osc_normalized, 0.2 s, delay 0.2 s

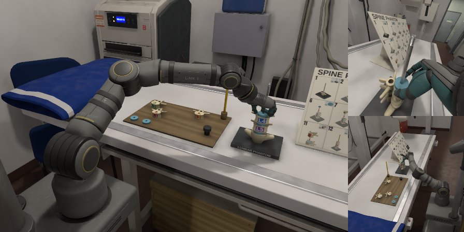R 552 -379 142, 55 -1 -84, 0 -100 1, 24, tips 13 13 104, 13 63 106, 6 38 53. Base. Camera -239 -436 515, 78 41 -47, 47 -88 1

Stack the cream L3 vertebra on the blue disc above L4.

[0.000, 0.000, 0.000, 0.000, 0.000, 0.000, -0.06, 0.000, 0.000, 0.000, 0.000, -0.008, 0.003, 0.000, 0.000, 0.013, 0.000, 0.000, 0.000]
